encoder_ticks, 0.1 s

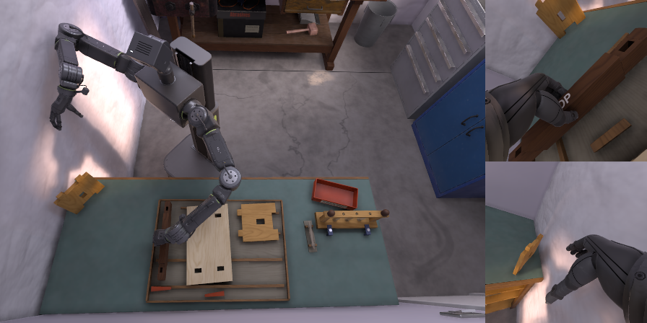R joints 138 63 -105 129 -97 70 -109, 457 -175 348, 20 17 -97, 98 3 20, 81, tips 13 -10 103, 18 89 104, 3 90 105, -11 90 102, -24 88 86. L joints 66 69 -70 79 110 -59 -56, 546 394 69, 5 3 -100, -58 82 0, 21, tips 14 -22 104, 18 -56 106, 3 -55 106, -11 -54 102, -23 -53 92. Torso joints 640. Base. Camera 509 748 1306, -36 -24 -90, -63 77 5
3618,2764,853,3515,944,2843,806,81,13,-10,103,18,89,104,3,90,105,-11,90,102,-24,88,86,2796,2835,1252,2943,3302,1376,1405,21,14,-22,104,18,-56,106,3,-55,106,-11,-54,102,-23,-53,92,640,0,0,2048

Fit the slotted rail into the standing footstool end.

3618,2765,853,3515,944,2842,806,81,13,-10,103,18,89,104,3,90,105,-11,90,102,-24,88,86,2807,2838,1257,2948,3299,1362,1416,7,13,-38,99,18,-47,103,4,-50,104,-11,-52,101,-22,-51,92,640,0,0,2048
